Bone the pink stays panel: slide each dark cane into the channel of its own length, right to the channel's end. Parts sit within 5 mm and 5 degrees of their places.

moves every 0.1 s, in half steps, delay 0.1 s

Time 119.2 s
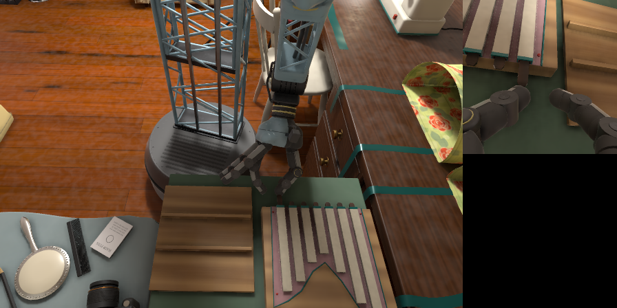C554 R530667342486566426402481502020t500477676i530623659m500521678r470622659e521514356

R498498476
R501498487
hold
hold
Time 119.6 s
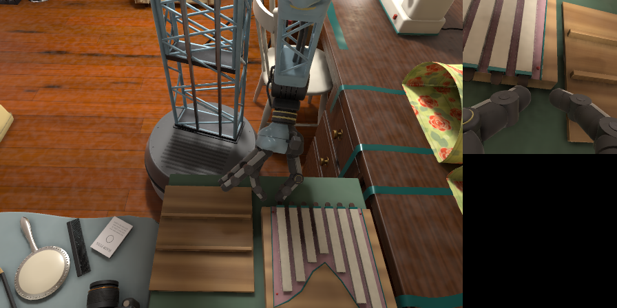C554 R530667338486566426402481501019t500478676i530623659m500521678r470622659e519512355

R499500496
hold
R499500504t500495500m500504500
R500498518t500490500m500507500
R508490525t500485500m500510500
R520480522500502498500t500487500m500511500
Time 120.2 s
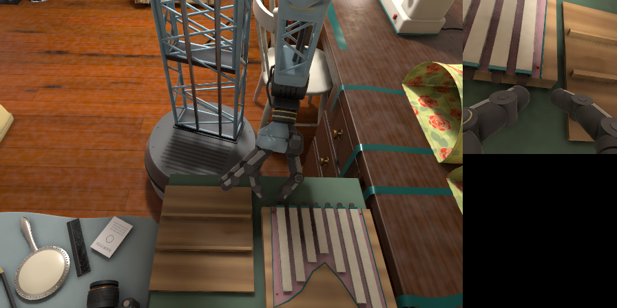C554 R530667339486566426402481501026t500474676i530623659m500523678r470622659e519513355

R537468516501502494500t500489500m500512500
R551460517502500489500t500491500m500511500
R564448520503500487500t500494500
R573442522504500483500e509442510
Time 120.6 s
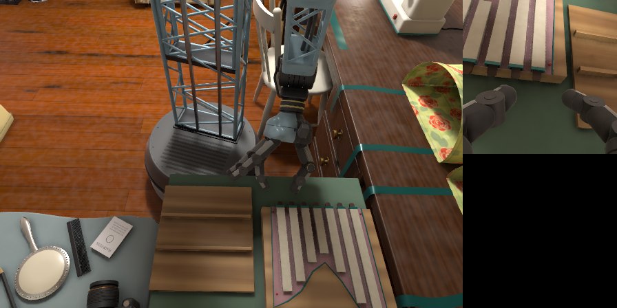C554 R535662343488566426401484502050t500462676i530623659m500535678r470622659e521508356

R573440522504500483500
R569444521505500485500
R556454518504500489500
R544464512502500491500
